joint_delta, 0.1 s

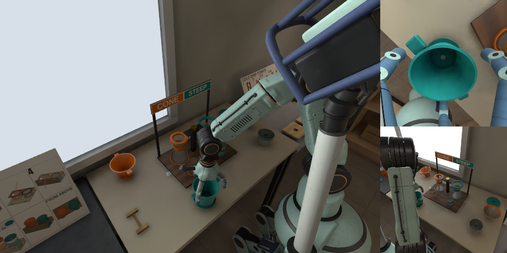R joints -49 10 119 -12 44 124, 249 299 103, 0 0 -100, 39 -92 0, 130, tips 0 -74 147, 63 36 147, -63 37 147. Torso joints 169. Base. Camera -103 675 841, 59 -49 -64, -64 -77 0

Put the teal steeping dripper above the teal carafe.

R500500500500500500476t500513500i490494500m510494500 B500500500
